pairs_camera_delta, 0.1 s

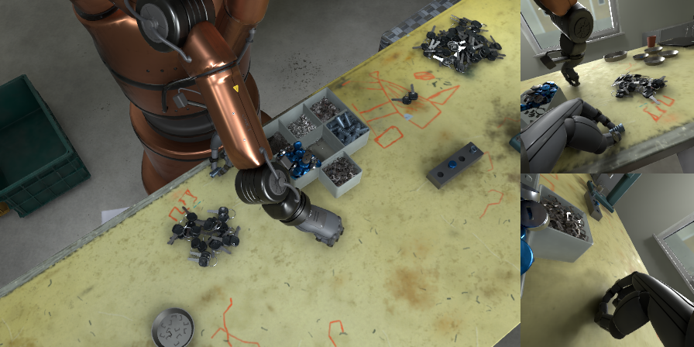R 123 118 968, 8 47 88, 95 22 -20, 0, tips 15 32 91, 16 45 92, 5 37 62, -9 34 56. L -89 -11 1036, -36 75 56, -70 -61 37, 0, tips 14 -31 104, 14 -49 105, 6 -38 53, -8 -36 47. Camera 913, -6 -47 -88

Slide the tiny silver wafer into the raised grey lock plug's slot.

R: position x=+0 y=+1 z=+2 rotation rx=+0.0 ry=+0.0 rz=+0.1 thumb thumb_x=+0 thumb_y=-1 thumb_z=-1 index index_x=+0 index_y=+0 index_z=-1 middle middle_x=+0 middle_y=+0 middle_z=-1 ring ring_x=+0 ring_y=+0 ring_z=-1 | L: position x=+0 y=+1 z=+1 rotation rx=+0.1 ry=+0.0 rz=+0.0 grip=+1 thumb thumb_x=+0 thumb_y=-9 thumb_z=-3 index index_x=+1 index_y=+9 index_z=-3 middle middle_x=+0 middle_y=+0 middle_z=+0 ring ring_x=+0 ring_y=+0 ring_z=+1
